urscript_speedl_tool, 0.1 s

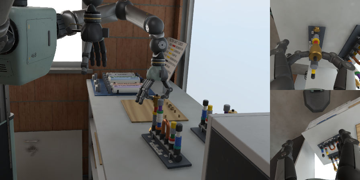R -140 212 1058, 0 100 0, 20 0 98, 126, tips 0 -75 145, 23 74 147, 0 74 147, -23 74 147. L 109 393 1272, 1 99 -15, 96 4 29, 27, tips 0 24 129, 23 -78 145, 0 -20 130, -23 -78 145. Base. Camera 573, 1 27 96, 100 -4 0

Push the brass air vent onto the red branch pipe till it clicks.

speedl(in_tool([0.000, 0.000, 0.000, 0.00, 0.00, 0.00]), a=5) # right
rq_move(0) # right
set_thumb([0.000, 0.000, 0.000]) # right
set_index([0.000, 0.000, 0.000]) # right
set_middle([0.000, 0.000, 0.000]) # right
set_ring([0.000, 0.000, 0.000]) # right
speedl(in_tool([0.001, 0.000, 0.027, 0.00, 0.00, 0.00]), a=5) # left
rq_move(231) # left
set_thumb([0.000, 0.023, 0.021]) # left
set_index([0.000, 0.000, 0.000]) # left
set_middle([0.000, -0.032, 0.029]) # left
set_ring([0.000, 0.000, 0.000]) # left
set_base([0.000, 0.000, 0.00])
